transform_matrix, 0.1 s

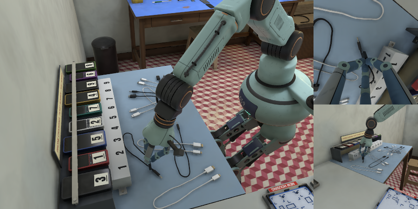R 577 286 55, 29 5 -96, 94 -18 28, 0, tips 0 -8 147, 7 3 147, -6 2 147. Base. Camera 666 722 672, -18 -73 -66, -97 25 0
matrix: 0.155 0.945 0.289 0.577 0.983 -0.177 0.051 0.286 0.099 0.276 -0.956 0.055; gripper: 0.000; thumb: 0.000 -0.008 0.147; index: 0.007 0.003 0.147; middle: -0.006 0.002 0.147
base: 0.000 0.000 0.000

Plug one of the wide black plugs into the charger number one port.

matrix: -0.088 0.931 0.354 0.578 0.992 0.112 -0.049 0.287 -0.085 0.347 -0.934 0.055; thumb: 0.000 -0.003 0.144; index: -0.001 0.000 0.143; middle: 0.004 -0.002 0.143
